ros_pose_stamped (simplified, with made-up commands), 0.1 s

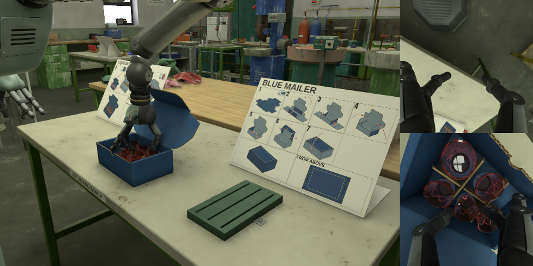R 399 -180 842, 0 3 -100, -15 99 3, 47, tips 0 -33 145, 23 89 140, 0 32 146, -23 78 145. L 380 283 924, 1 -1 -100, 3 100 -1, 59, tips 0 39 144, 23 -101 131, 0 -38 146, -23 -99 132. Base. Camera -444 -615 1220, 91 26 -33, 28 -96 -1
right_pose: {position: {x: 0.3988, y: -0.1802, z: 0.8416}, orientation: {x: -0.077, y: 0.997, z: 0.017, w: 0.001}}
right_gripper: {position: 0.0467}
right_thumb: {thumb_x: 0.0000, thumb_y: -0.0327, thumb_z: 0.1449}
right_index: {index_x: 0.0230, index_y: 0.0888, index_z: 0.1402}
right_middle: {middle_x: 0.0000, middle_y: 0.0317, middle_z: 0.1463}
right_ring: {ring_x: -0.0230, ring_y: 0.0776, ring_z: 0.1449}
left_pose: {position: {x: 0.3804, y: 0.2827, z: 0.9241}, orientation: {x: 0.017, y: 1.000, z: -0.003, w: 0.003}}
left_gripper: {position: 0.0592}
left_thumb: {thumb_x: 0.0000, thumb_y: 0.0394, thumb_z: 0.1444}
left_index: {index_x: 0.0230, index_y: -0.1008, index_z: 0.1308}
left_middle: {middle_x: 0.0000, middle_y: -0.0375, middle_z: 0.1461}
left_ring: {ring_x: -0.0230, ring_y: -0.0990, ring_z: 0.1324}
base: {forward: 0.0000, left: 0.0000, turn_left: 0.000}

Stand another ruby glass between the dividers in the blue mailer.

right_pose: {position: {x: 0.3991, y: -0.1807, z: 0.8415}, orientation: {x: -0.077, y: 0.997, z: 0.018, w: 0.001}}
right_gripper: {position: 0.0535}
right_thumb: {thumb_x: 0.0000, thumb_y: -0.0387, thumb_z: 0.1449}
right_index: {index_x: 0.0230, index_y: 0.0896, index_z: 0.1395}
right_middle: {middle_x: 0.0000, middle_y: 0.0327, middle_z: 0.1463}
left_pose: {position: {x: 0.3804, y: 0.2826, z: 0.9242}, orientation: {x: 0.017, y: 1.000, z: -0.003, w: 0.002}}
left_gripper: {position: 0.0600}
left_thumb: {thumb_x: 0.0000, thumb_y: 0.0399, thumb_z: 0.1445}
left_index: {index_x: 0.0230, index_y: -0.1028, index_z: 0.1289}
left_middle: {middle_x: 0.0000, middle_y: -0.0379, middle_z: 0.1462}
left_ring: {ring_x: -0.0230, ring_y: -0.1020, ring_z: 0.1295}
